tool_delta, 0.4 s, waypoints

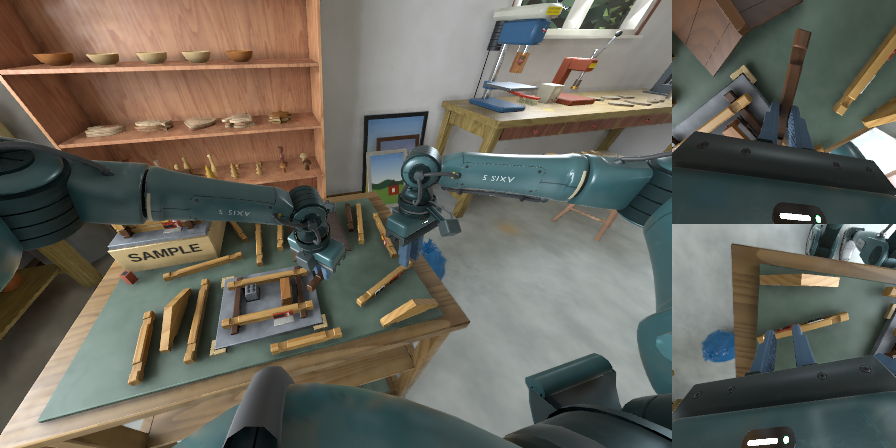R 164 380 335, 8 99 -11, -82 0 -57, 23. L -31 426 333, 10 98 15, 83 0 -56, 14. Base. Camera 499, 0 64 76, 100 0 0

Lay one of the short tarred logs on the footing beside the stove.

R343472486500469536500 L403431469509499447496 B500500500
